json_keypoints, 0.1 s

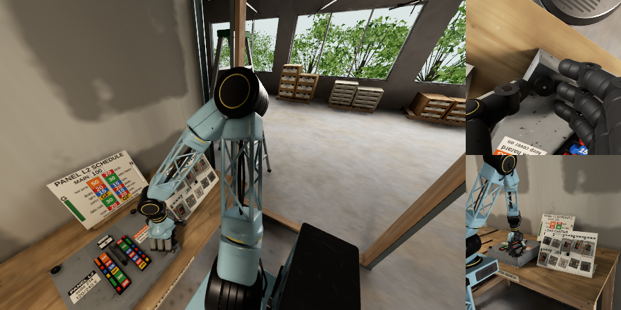R 426 -28 115, 0 0 -100, -47 88 0, 32, tips 0 -29 176, 30 26 178, 0 27 178, -30 26 178. Base. Camera -13 128 836, 44 -70 -56, -84 -53 0
{"arm": {"points": [425.8, -28.0, 235.2, 437.9, -51.2, 115.2, 413.2, -5.0, 115.2], "thumb": [0.0, -28.6, 175.7], "index": [30.3, 26.2, 178.0], "middle": [0.0, 27.1, 178.0], "ring": [-30.3, 26.2, 177.9]}, "base": [0.0, 0.0, 0.000]}

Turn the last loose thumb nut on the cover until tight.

{"arm": {"points": [426.0, -26.3, 235.0, 447.1, -41.7, 115.0, 404.3, -11.6, 115.1], "thumb": [0.0, -29.3, 175.8], "index": [30.3, 26.0, 177.3], "middle": [0.0, 27.2, 178.0], "ring": [-30.3, 26.0, 177.3]}, "base": [-0.1, 0.0, 0.000]}
